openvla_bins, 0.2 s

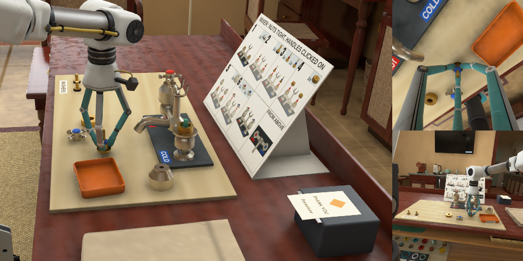R -214 31 1214, -6 89 45, -87 17 -46, 13, tips 0 -13 199, 12 7 199, -10 7 199. Base. Camera 626, 6 -89 -45

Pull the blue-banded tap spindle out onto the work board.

128 130 129 128 128 127 0 128 123 129 134 132 130 123 131 130 128 128 128
